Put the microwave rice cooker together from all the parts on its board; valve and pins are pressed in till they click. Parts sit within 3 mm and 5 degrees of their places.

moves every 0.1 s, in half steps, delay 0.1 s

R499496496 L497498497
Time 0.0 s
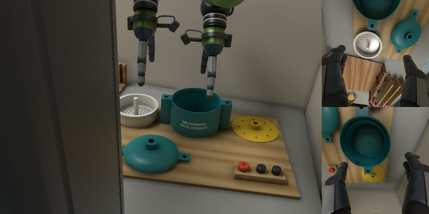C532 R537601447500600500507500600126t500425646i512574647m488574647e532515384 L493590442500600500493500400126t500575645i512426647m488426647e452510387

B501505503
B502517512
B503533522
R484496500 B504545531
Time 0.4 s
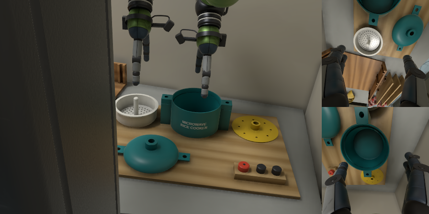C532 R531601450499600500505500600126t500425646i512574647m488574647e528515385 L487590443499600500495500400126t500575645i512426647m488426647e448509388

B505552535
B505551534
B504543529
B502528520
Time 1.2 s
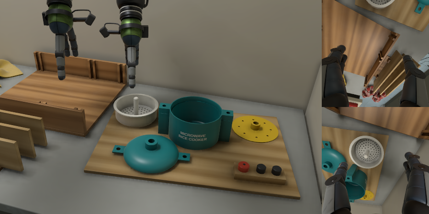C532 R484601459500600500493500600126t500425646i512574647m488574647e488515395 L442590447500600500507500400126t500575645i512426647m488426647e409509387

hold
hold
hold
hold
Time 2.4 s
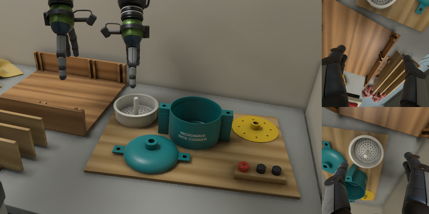C532 R484601459500600499495501600126t500428646i512571647m488571647e488514396 L440590448500600500510500400126t500575645i512426647m488426647e409509388

R499504496499540496500t500511499i500490499m500490499 L456502538508478501500
R498504494500546494500t500511499i500489499m500489499 L454500536512488498500
R496504495500548494500t500511500i500489500m500489500 L460498526512498495500
R495504494503548495500t500512500i500488500m500488500 L473498515512504495500
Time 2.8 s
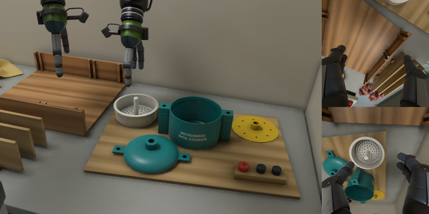C532 R484602460503600499521501598092t500445645i512554646m488554646e490514397 L433591455500600505520505402126t500575645i512426647m488426647e405509390

R495502494503548495500t500513500i500487500m500487500
R496504493505548496500t500512500i500488500m500488500
R498502494505548496500t500512500i500488500m500488500
R496504493505548496500t500512500i500488500m500488500 L499498496500500500500
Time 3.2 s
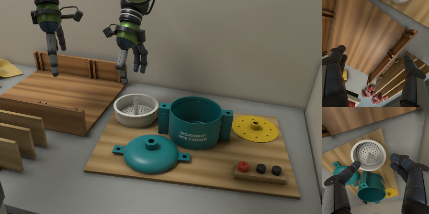C532 R483603459506600499544498590066t500458645i512541646m488541646e491516394 L431591456502600508518508402126t500575645i512426647m488426647e403511388

R496504493506548498500t500512500i500488500m500488500
R496504493504548499500t500512500i500488500m500488500
R499504493504546499500t500504499i500497499m500497499
R501504492503546497500t500515495i500488497m500488497
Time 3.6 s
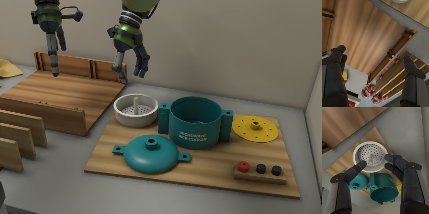C532 R483604459507600500570495572037t500473645i512527646m488527646e492521388 L432591456501600508518507402126t500575645i512426647m488426647e403511388

R502504490503548497500t500502500i500498500m500498500
R502504490503548497500t500513497i500490498m500490498
R502504490503548497500t500496503i500501502m500501502
R502504490505548496500t500506498i500495499m500495499
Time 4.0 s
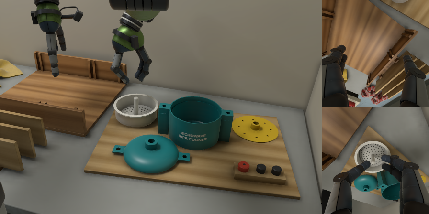C532 R483605458509600499585493553021t500482643i512520645m488520645e493524384 L432591456501600508518507402126t500575645i512426647m488426647e403511388

R502506487503548495500t500494502i500503501m500503501
R502506487502548496500
R502506487502548496500t500494502
R502506487502548496500i500502501m500502501
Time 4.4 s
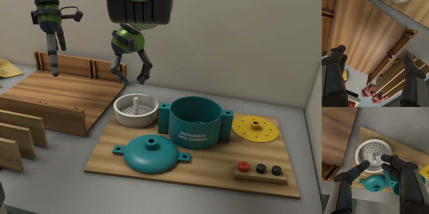C532 R484606456511599498596490524028t500477645i512522646m488522646e494529377 L432591456501600508518507402126t500575645i512426647m488426647e403511388

R501506486502548496500
R503504485502546496500
R503504485503546497500
R501504486503548497500
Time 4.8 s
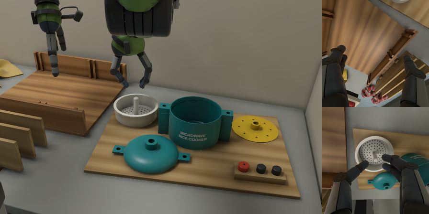C532 R485607454512599495599488501030t500476646i512523647m488523647e494531372 L432591456501600508518507402126t500575645i512426647m488426647e403511388

R501504486505548496500
R500504487505548496500
R500504487505546496500
R498502488503540497500
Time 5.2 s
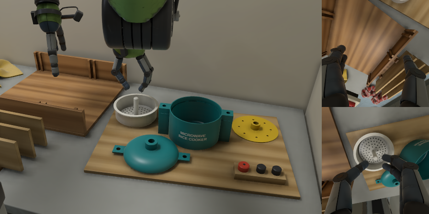C532 R485608452513599494595486473030t500476646i512523647m488523647e494534366 L432591456501600508518507402126t500575645i512426647m488426647e403511388

R498502488504532499500
hold
hold
hold
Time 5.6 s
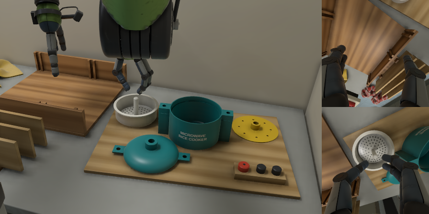C532 R485609451512599493589486457030t500476646i512523647m488523647e493536361 L432591456501600508518507402126t500575645i512426647m488426647e403511388

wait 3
L499498496
R499496496 L498496494
hold
hold
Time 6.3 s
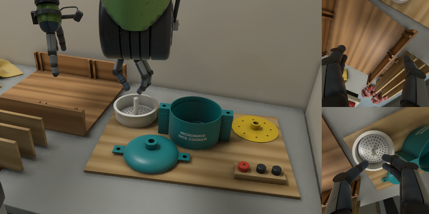C532 R485609451512599494589486457030t500476646i512523647m488523647e493536361 L432591456501600508518507402126t500575645i512426647m488426647e403511388

hold
L499498496
hold
R499502498t500504500i500496500m500496500
R502520499t500505500i500495500m500495500
R503542500t500505500i500495500m500495500
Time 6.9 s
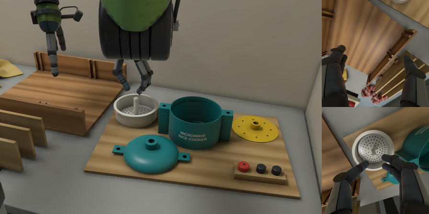C532 R485609451512599494589486457026t500478646i512521647m488521647e493536361 L432590456501600508519507402126t500575645i512426647m488426647e403511388

R503556500t500505500i500495500m500495500
R500556500t500505500i500495500m500495500
R500538500t500505500i500495500m500495500
R499518498t500505500i500495500m500495500
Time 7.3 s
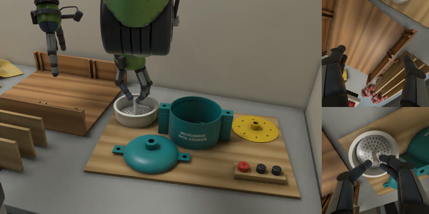C532 R485618451512599493589486457014t500484646i512515647m488515647e494535363 L432591456501600508518507402126t500575645i512426647m488426647e403511388

Rt500505500i500495500m500495500
Rt500505500i500494500m500494500
Rt500501500i500494500m500499500
Rt500502499i500499499m500498499
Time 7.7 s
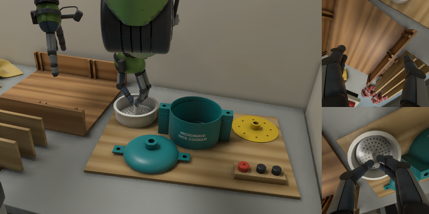C532 R485619451512599494589486457005t500488646i512510647m488511647e494535364 L432590456501600508518507402126t500575645i512426647m488426647e403511388

Rt500507497i500496498m500495498
R499494498t500511495i500494496m500492496
R499470498t500510496i500493497m500492497
R499440498
R500404497
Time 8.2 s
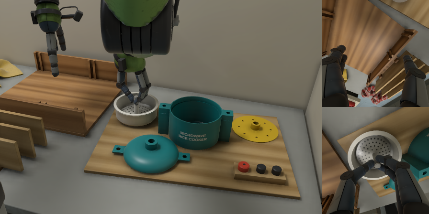C532 R485616451512599494589487457002t500491645i512509646m488510647e494536363 L432591456501600508518507402126t500575645i512426647m488426647e403511388

R506382495499502498500t500509496i500493497m500491497
R521384485499510498500t500510495i500492497m500490496
R540400476499520498500t500512495i500491497
R561432467500530500500m500490496
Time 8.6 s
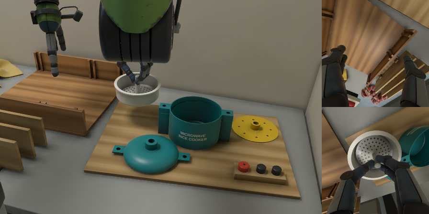C532 R488598450512599493587486453001t500491645i512508646m488510647e494537358 L431591455502600508518507402126t500575645i512426647m488426647e403511388

R576460459500538500500
R588484452500544500500i500492496
R594496449499548498500
R597504447499548498500
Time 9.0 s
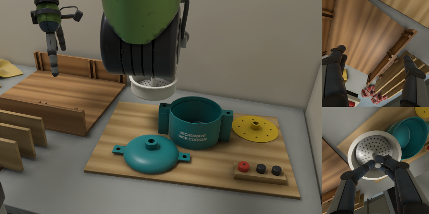C532 R500593444510599491576487436001t500491645i512508646m488510647e496539352 L432590456502600508518507402126t500575645i512426647m488426647e403511388

R595506448499548498500
R597508447500548500500
R594510449500546500500
R582510457500540500500
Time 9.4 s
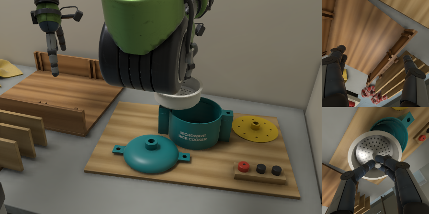C532 R518595435506599488553487416001t500491645i512508646m488510647e498541344 L432590456502600508518507402126t500575645i512426647m488426647e403511388

R564508464499530498500
R539504478500520497500
R518500487
hold
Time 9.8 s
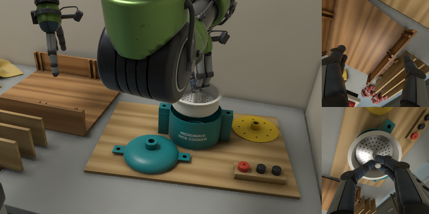C532 R527596430505599487541486410001t500491645i512508646m488510647e498541341 L432590455501600508518507402126t500575645i512426647m488426647e403511388

hold
hold
R499504498497500503500
R502510499494500505500
R502522499
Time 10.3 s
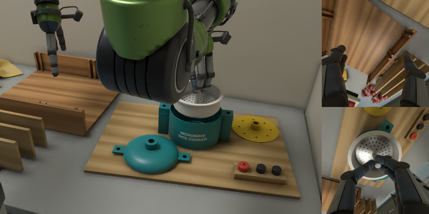C532 R527596430505599487540486409001t500491645i512508646m488510647e498541341 L432590456501600508518507402126t500575645i512426647m488426647e403511388

R500530500
R499534498
R497532497
R497534497
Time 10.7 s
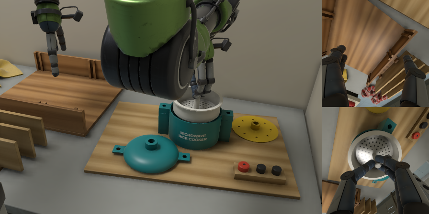C532 R527601430503599484540485410001t500491645i512508646m488510647e499541343 L432591456501600508518507402126t500575645i512426647m488426647e403511388

R497538497
R499540498
R499538498
R499530498
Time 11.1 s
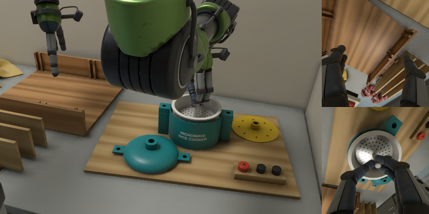C532 R527607430503599484540485410001t500491645i512508646m488510647e499541343 L432590455501600508518507402126t500575645i512426647m488426647e403511388

R497522497
hold
R497504497
hold
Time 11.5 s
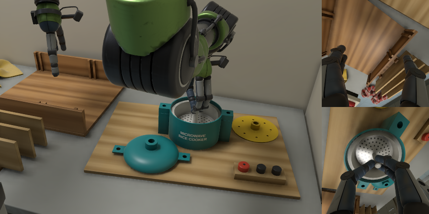C532 R527612430503599485540485410001t500491645i512508646m488510647e499540344 L432590456501600508518507402126t500575645i512426647m488426647e403511388

hold
Rt500511495
R499498498t500504497i500499498m500496497
R499496498t500490500i500511500m500509499
R499490498t500481501i500519501m500517500
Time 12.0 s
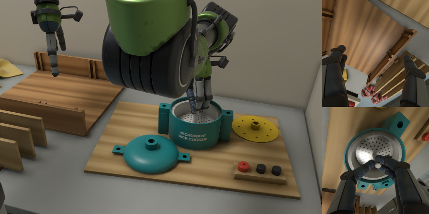C532 R527612430503599485540485410002t500491644i512509645m488511646e499540344 L432591456501600508518507402126t500575645i512426647m488426647e403511388

R502466499t500480501i500520501m500518500
R509440498t500488501i500513501m500512501
R544432505503508500500i500505500m500505500
R581442512506514500500m500501500
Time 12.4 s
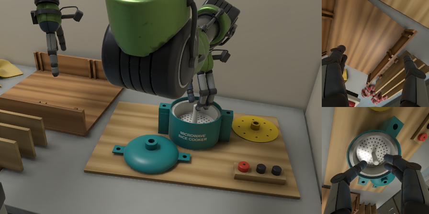C532 R529605430503599485540485409040t500471646i512528646m488528647e499540344 L432590455501600508518507402126t500575645i512426647m488426647e403511388

R613472519507520499500
R626502522507522499500
R627534520507524499500
R623556519507522499500
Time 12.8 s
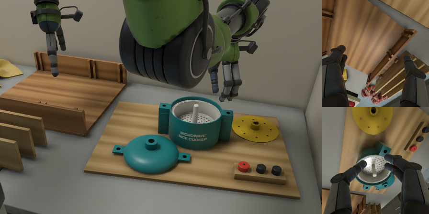C532 R549603434501599489528489405040t500471646i512528646m488528646e507538351 L432590456501600508518507402126t500575645i512426647m488426647e403511388

R614572516509520498500
R607580514507520496500
R588574511506516498500
R567560508506512498500
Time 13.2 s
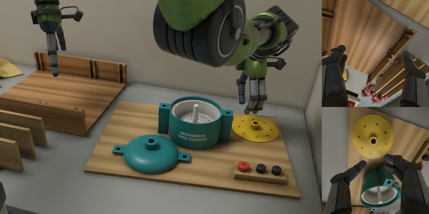C532 R565615437500600492518492402040t500471646i512528646m488528646e515535358 L432590456501600508518507402126t500575645i512426647m488426647e403511388

R541538505503508497500
hold
R504504499502502499500
hold
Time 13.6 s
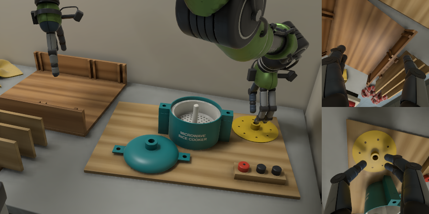C532 R573621439500600493514493401040t500471646i512528646m488528646e523530364 L432591456501600508518507402126t500575645i512426647m488426647e403511388

hold
hold
R499514498t500506500i500495500m500495500
R499530498
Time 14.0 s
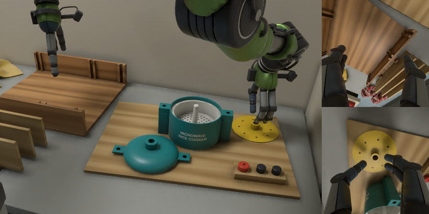C532 R572621439500600494514494401040t500471646i512528646m488528646e523530364 L432590455501600508519507402126t500575645i512426647m488426647e403511388

R499542498t500506500
R499540498t500506500i500495500m500495500
R499526498t500506500
Rt500506500i500495500m500496500
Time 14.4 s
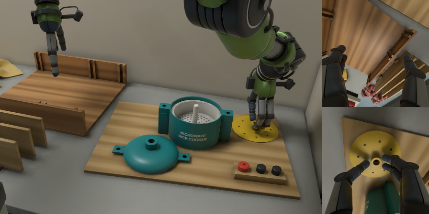C532 R573628439500600493514494401026t500479646i512522646m488522646e526527367 L432590456501600508518507402126t500575645i512426647m488426647e403511388

Rt500506500i500495500m500495500
Rt500506500i500495500
Rt500500499i500501500m500495500
Rt500505498i500497499m500498499
Rt500511495i500492497m500493497
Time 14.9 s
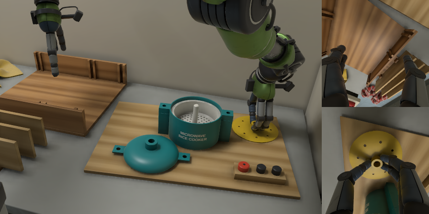C532 R573629439500600494514494401018t500483646i512519647m488518647e527526369 L432591455501600508518507402126t500575645i512426647m488426647e403511388

R497494497t500517493i500488496m500490496
R499470498t500516493i500488496m500488496
R497440497i500488496
R493404498
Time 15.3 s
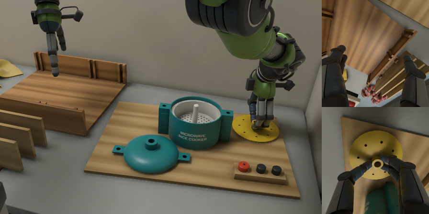C532 R573627439500600494514494401015t500486645i512518646m488518646e526527368 L432591456501600508518507402126t500575645i512426647m488426647e403511388

R485382495t500514494
R468374490
R449380486500498500500
R419410482500496500500
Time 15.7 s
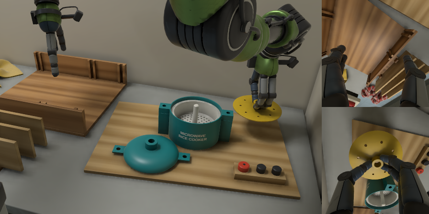C532 R569606438501600494514494401015t500486645i512518646m488518646e516534358 L432590455501600508519507402126t500575645i512426647m488426647e403511388

R392444478498494501500
R373476474498494501500
R366496472498494501500
R363506472500494500500
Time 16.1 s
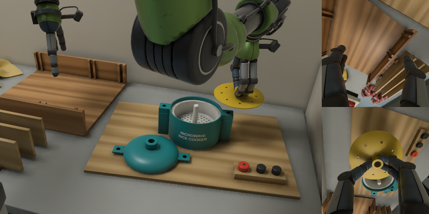C532 R550600434501600494517494402015t500486645i512518646m488518646e505539348 L432591456501600508518507402126t500575645i512426647m488426647e403511388

R369510472500494500500
R387510475
R411510479500496500500
R443506485
